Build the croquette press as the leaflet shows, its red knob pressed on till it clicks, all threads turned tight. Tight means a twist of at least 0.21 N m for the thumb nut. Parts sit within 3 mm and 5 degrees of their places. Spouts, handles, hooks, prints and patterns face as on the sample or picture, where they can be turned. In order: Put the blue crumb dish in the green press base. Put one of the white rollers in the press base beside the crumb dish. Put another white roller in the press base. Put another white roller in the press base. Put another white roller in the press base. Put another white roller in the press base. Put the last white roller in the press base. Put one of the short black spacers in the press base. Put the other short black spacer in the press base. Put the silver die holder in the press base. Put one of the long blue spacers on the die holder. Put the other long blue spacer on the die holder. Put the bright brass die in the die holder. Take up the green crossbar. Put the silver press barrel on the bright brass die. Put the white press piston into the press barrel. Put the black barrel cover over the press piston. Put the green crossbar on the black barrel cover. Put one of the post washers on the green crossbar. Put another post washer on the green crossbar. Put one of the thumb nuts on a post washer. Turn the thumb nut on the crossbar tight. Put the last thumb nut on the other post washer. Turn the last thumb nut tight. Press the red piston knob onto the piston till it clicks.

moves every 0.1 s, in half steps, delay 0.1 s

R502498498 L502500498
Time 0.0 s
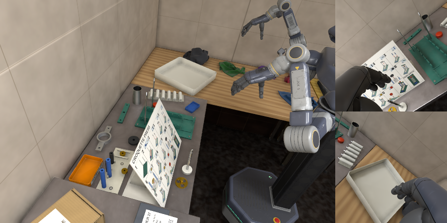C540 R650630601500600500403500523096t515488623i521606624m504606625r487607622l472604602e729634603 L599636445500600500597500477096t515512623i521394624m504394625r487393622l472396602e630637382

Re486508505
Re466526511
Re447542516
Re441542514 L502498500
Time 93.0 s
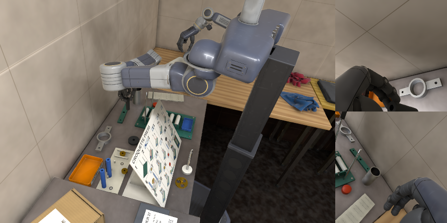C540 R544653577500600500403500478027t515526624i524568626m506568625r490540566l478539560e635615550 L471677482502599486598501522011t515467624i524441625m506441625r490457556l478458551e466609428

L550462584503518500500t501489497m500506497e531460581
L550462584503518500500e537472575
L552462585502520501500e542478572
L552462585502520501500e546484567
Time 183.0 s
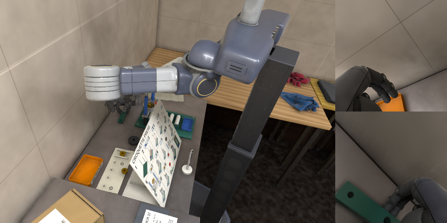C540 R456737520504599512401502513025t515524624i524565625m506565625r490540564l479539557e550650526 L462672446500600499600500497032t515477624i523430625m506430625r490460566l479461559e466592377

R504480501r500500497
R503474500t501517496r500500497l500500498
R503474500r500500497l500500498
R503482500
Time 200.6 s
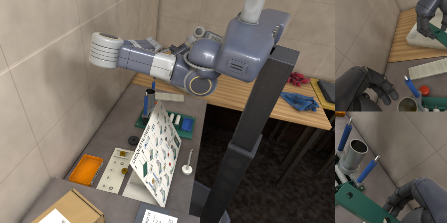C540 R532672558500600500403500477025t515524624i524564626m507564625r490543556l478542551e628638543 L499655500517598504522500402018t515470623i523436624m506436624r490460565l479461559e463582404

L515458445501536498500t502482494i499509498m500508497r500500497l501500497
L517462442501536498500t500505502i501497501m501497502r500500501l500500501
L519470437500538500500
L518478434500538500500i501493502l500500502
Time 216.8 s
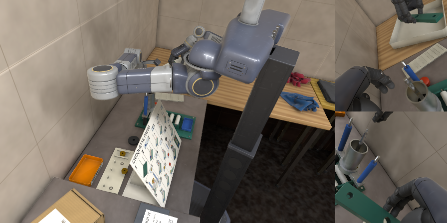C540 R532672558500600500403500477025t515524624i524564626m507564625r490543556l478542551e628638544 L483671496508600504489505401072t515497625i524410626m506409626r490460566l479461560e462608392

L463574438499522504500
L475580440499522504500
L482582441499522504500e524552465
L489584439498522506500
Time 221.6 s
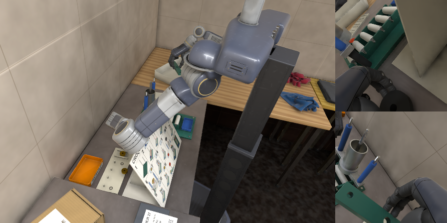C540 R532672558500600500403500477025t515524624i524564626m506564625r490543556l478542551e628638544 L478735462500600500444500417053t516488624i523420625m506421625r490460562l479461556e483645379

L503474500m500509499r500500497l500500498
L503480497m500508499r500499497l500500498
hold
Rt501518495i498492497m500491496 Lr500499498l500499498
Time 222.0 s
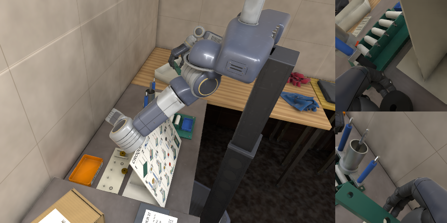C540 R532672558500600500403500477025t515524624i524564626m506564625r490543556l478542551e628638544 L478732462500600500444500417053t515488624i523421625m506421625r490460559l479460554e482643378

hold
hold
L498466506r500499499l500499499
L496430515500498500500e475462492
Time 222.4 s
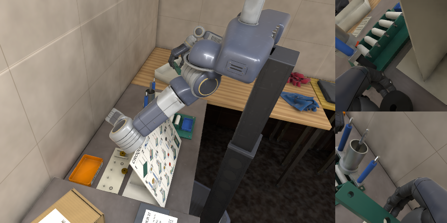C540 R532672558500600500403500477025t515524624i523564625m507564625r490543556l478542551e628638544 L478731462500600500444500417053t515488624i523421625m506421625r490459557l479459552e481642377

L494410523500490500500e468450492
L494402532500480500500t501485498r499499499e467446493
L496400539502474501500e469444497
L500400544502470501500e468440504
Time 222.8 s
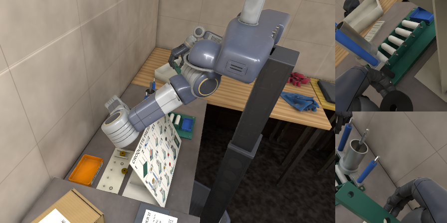C540 R532672558500600500403500477025t515524624i523564625m507564625r490543556l478542551e628638544 L476711468500600500453500412053t515488624i523421625m506421625r490458556l478459551e474630376

L504400545500466500500e467436514
L510402547500466500500e468434523
L515406551502466501500e470438532
Ri499493498 L518408554500466500500e472442539
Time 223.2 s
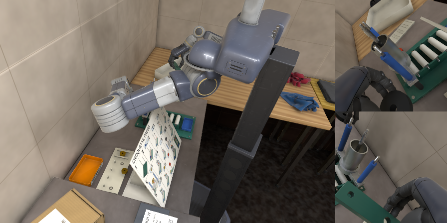C540 R532672558500600500403500477025t515524624i523564625m507564625r490543556l478542551e628638544 L477689479498600500476500403052t515488624i523421625m506421625r490458556l478459551e467615380

L521408556500466500500e476450550
L527412559500466500500e480458559
L533422564500466500500e484470575
L539434572500466500500e489476595
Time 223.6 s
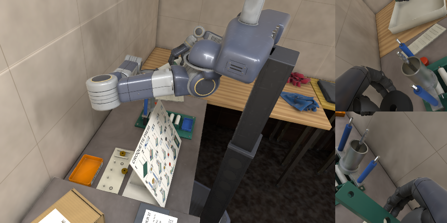C540 R532672558500600500403500477025t515524624i523564625m507564625r490543556l478542551e628638544 L483668494498600499504499400052t515488624i523421625m506421625r490458556l478459551e462606394

L548458579502466501500e496486611
L553482580502466501500e506502617
L545512564500476500500e511514593
L533530541501488498500
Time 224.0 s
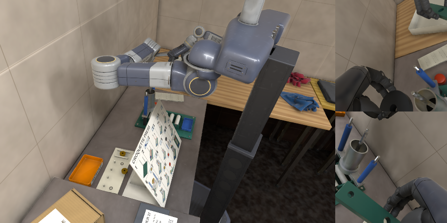C540 R532672558500600500403500477025t515524624i523564625m507564625r490543556l478542551e628638544 L492662510497600499525500403052t515488624i523421625m506421625r490458556l478459551e463605417

L517524517
hold
hold
hold
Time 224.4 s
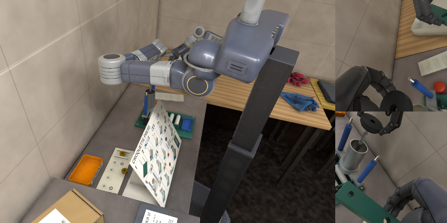C540 R532672558500600500403500477025t515524624i523564625m507564625r490543556l478542551e628638544 L495667514498600499528500404052t515488624i523421625m506421625r490458556l478459551e464608420

hold
hold
L501506496
L501514496502500501500
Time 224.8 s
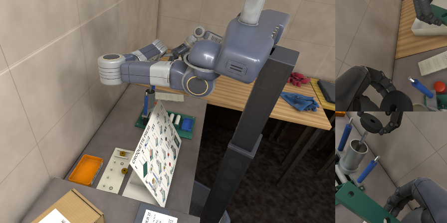C540 R532672558500600500403500477025t515524624i523564625m507564625r490543556l478542551e628638544 L495667514498600499528500404052t515488624i523421625m506421625r490458556l478459551e464608420

L499514494
L501510496
Rt500518495 L500508497
L501508498
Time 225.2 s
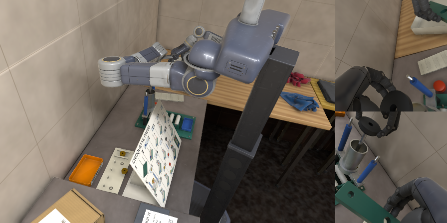C540 R532672558500600500403500477025t515524624i523564625m507564625r490543556l478542551e628638544 L495670514497600500528500404052t515488624i523421625m506421625r490458556l478459551e464610420

hold
hold
L501498496
hold
hold
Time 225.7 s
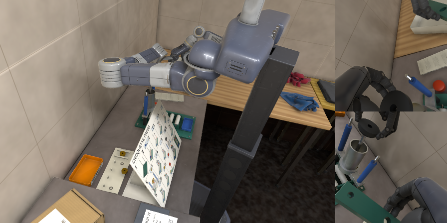C540 R532672558500600500403500477025t514524624i523564625m507564625r490543556l478542551e628638544 L495671513497600500528500404052t515488624i523421625m506421625r490458556l478459551e464610420

hold
hold
hold
L501498496
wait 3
Ri500494499m499490496 L501508496t501485499m500509498r500499499l500500499
L503516497
L501520498
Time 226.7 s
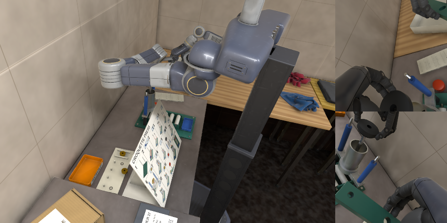C540 R532672558500600500403500477025t515524624i523564626m506564625r490543556l478542551e628638544 L495673513497600500528500404053t516489624i523421625m506422625r490457556l478458551e464612420

L501524498e502508501
L500534497500500500500e503512503
L500542497
L501542496
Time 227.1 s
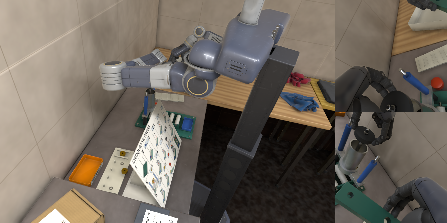C540 R532672558500600500403500477025t515524624i524564626m506564625r490543556l478542551e628638544 L495680514498600499528500404053t516489624i523421625m506422625r490457555l478458551e465615420

L501538496
L501522496
hold
L500498497
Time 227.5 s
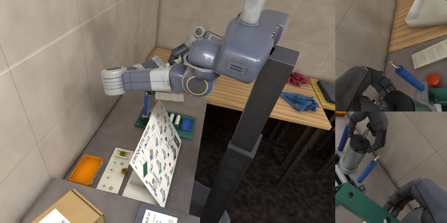C540 R532672558500600500403500477025t515524624i524564626m506564625r490543556l478542551e628638544 L495686513497600499528500404053t516489624i523421625m506422625r490457555l478458551e466619420

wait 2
L500500497
L500502497498500499500
L501504498
L501504498
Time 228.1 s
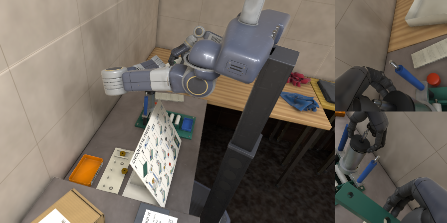C540 R532672558500600500403500477025t515524624i524564626m506564625r490543556l478542551e628638544 L495687514498600499528499404053t516489624i523421625m506422625r490457555l478458551e466619421

L501506498
L500508497
L501506496
hold
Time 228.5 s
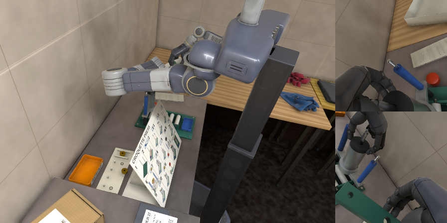C540 R532672558500600500403500477025t515524624i524564626m506564625r490543556l478542551e628638544 L495688514498600499528499404052t516489624i523421625m506422625r490457555l478458551e467620421

hold
Lt500488499i500505500m500506498
R500496497 L501498498t500496500i500502500m500502500
Lt500501500i500499500m500499500
Lt500502500i500498500m500498500
R503496497 L501498496t500503500i500497500m500497500
L501494496t500504500i500496500m500496500
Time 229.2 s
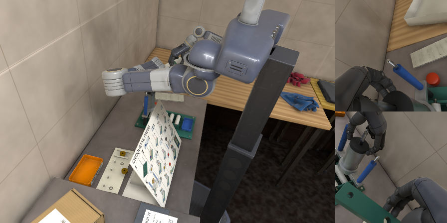C540 R532672558500600500403500477025t515524624i524564626m506564625r490543556l478542551e628638544 L495688514498600499528499404057t516491624i524419625m506420625r490457555l478458551e467620421

L500472497t500507500i500491500m500490500r500502504l501501504e495478503
L500448497500502500500t500505500r500501503l500501503e490464499
L498428490500508500500t500502500r500502506l501502505e486454488
R499494494500502500500t501518496i499493498m500489495 L494418479500516500500r500501504l500501503e482444472
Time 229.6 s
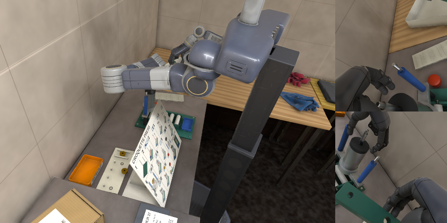C540 R532672558500600500403500477025t515524624i524564626m506564625r490543556l478542551e628638544 L495680514498600499527499404072t516497625i524410625m506410625r490458559l478460554e465613420

R490476484501506498500 L482422456501526498500e481444442
R479458469503510500500 L471432432501534498500r500500502l501500502e482448409
R463452451503516500500 L461450413501536498500r500500502l501500502e490456390
R452454436504518498500 L457466404500538500500r500500502
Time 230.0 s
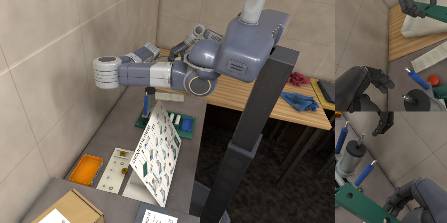C540 R529666554501600501401501483025t515524624i523564626m507564625r490543556l478542551e626635547 L490664503498600500506500400073t515497624i524410625m506409625r490459563l478461557e461602401

R445462428504518498500 L457478402498538499500r500500502l500500502
R442470426503520500500 L458484400498536499500r500500502
R442478426503520500500 L460490399500536497500
R444486424501520498500e404488534 L464494397500536497500e536530407
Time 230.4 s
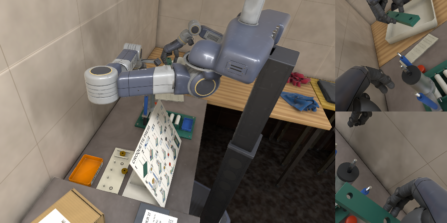C540 R516659539502600503400502497025t515524624i524564626m507564625r490543556l478542551e611633555 L481660481498600500478500402073t515497624i524410625m506409625r490459566l478461559e466603377

R442494423501520498500e392488527 L465502395498538499500e538528420
R441504424504520498500e383494515 L465508395498538499500e540530434
R441516427504520498500e383502499 L467514397498536499500e539528444
R444526433501520498500e394508487 L468518398498536499500e536522454
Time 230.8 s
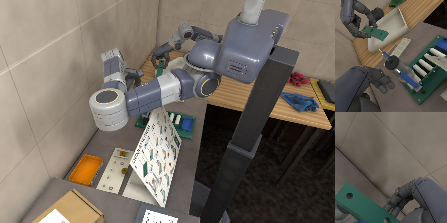C540 R503659523504600506401503512025t515524624i524564626m507564625r490543556l478542551e586632559 L473660459499600501452500412073t515497624i524410625m506409625r490459566l478461559e475609360

R460536451501516498500e424514481 L468522398498538499500e529516465
R478540471501510498500e459516484 L471528403498536499500e525514474
R492524488 L479540425497530500500e515518489
R500506497t502518495 L489544451497522500500e506518499
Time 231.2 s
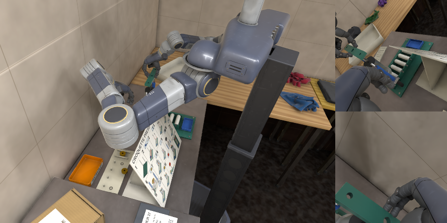C540 R495667513506600506403505523025t515524624i524564626m507564625r490543556l478542551e575634555 L465667436499600501429501430073t515497624i524410625m506409625r490459566l478461559e481612353

L496530476496512499500
R504498501
hold
L503500500500500500500
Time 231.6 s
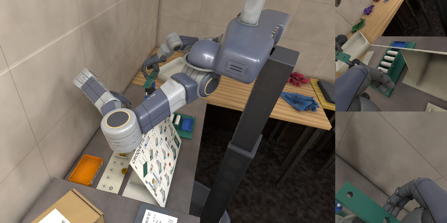C540 R495667513506600506403505522025t516524624i524564626m507564625r490543556l478542551e575634555 L464671433500600500425500434073t515497624i524410625m506409625r490459566l478461559e481614354

hold
hold
hold
hold
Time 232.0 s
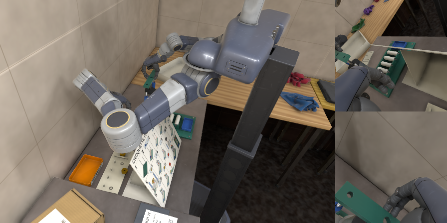C540 R495667513506600506403505522025t516524624i524564626m507564625r490543556l478542551e575634555 L464671433500600500425500434073t515497624i524410625m506409625r490459566l478461559e481614354

R503498503500502500500 L503498503
hold
R503498503
hold
hold
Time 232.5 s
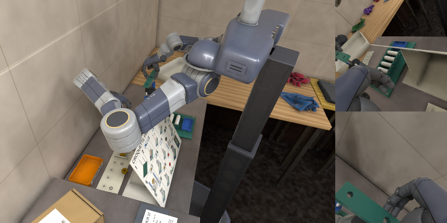C540 R495667514506600506403505523025t516524624i524564626m507564625r490543556l478542551e575634555 L464671434500600500425500434073t515497624i524410625m506409625r490459566l478461559e481614354

hold
R501506498502498504500
R501514498502498507500
R503516497502498504500
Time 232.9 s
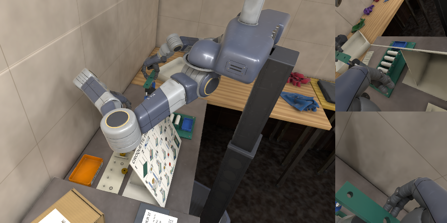C540 R495669514504600507403502522025t516524624i524564626m507564624r490543556l478542551e577636555 L464671434500600500425500434073t515497624i524410625m506409625r490459566l478461559e481614354

R504516498
R503516500
R502514501
R503516500
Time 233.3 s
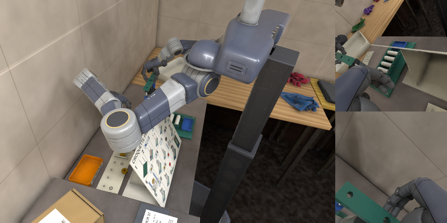C540 R495673514503600507402502522025t516524624i524564626m507564624r490543556l478542551e578638554 L464671434500600500425500434073t515497624i524410625m506409625r490459566l478461559e481614354

R503516500
R503508500
hold
hold
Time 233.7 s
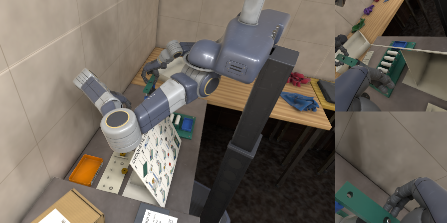C540 R495675514503600507402502522025t516524624i524564626m507564624r490543556l478542551e579639554 L464671434500600500425500434073t515497624i524410625m506409625r490459566l478461559e481614354

R503500500
R502502501498500499500
R503504503
R504506501
R503516500
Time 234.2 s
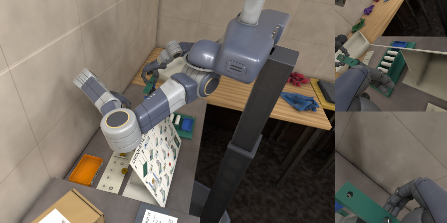C540 R495677514504600507402502522025t516524624i524564626m507564624r490543556l478542551e580639553 L464671434500600500425500434073t515497624i524410625m506409625r490459566l478461559e481614354

R503524500t500518495m499490496e503504497
R503528500
R503526500
R503520500500500500500
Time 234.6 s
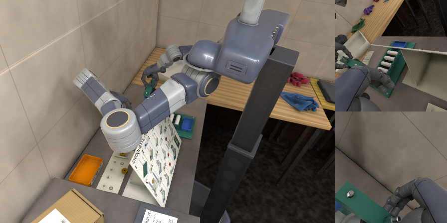C540 R495682514504600506402503522025t515524624i523564626m507564625r490543556l478542551e581641552 L464671434500600500425500434073t515497624i524410625m506409625r490459566l478461559e481614354

R503514500
hold
hold
hold
